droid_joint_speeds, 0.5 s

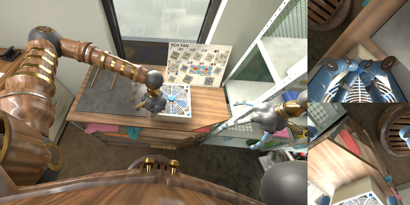R joints -69 -55 90 144 73 -109 -75, 366 -420 213, 9 15 -99, -25 96 12, 195, tips 0 -110 179, 109 0 179, 0 109 179, -109 0 179. L joints 31 85 -113 128 71 -75 9, 448 39 114, 0 0 -100, 4 100 0, 11, tips 0 15 177, 15 0 178, 0 -16 177, -15 0 178. Torso joints 413. Base. Head 6 60. Camera 101 4 820, 49 5 -87, 10 -100 0

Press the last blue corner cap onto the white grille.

[0.00, 0.00, 0.00, -0.01, 0.00, 0.00, 0.00, 0.00, 0.000, 0.000, 0.000, 0.000, 0.000, 0.000, 0.000, 0.000, 0.000, 0.000, 0.000, 0.000, 0.00, -0.03, -0.04, -0.03, -0.04, 0.01, -0.01, 1.00, 0.000, 0.000, 0.000, 0.000, 0.000, 0.000, 0.000, 0.000, 0.000, 0.000, 0.000, 0.000, 0.000, 0.000, 0.000, 0.000, 0.00, 0.00]
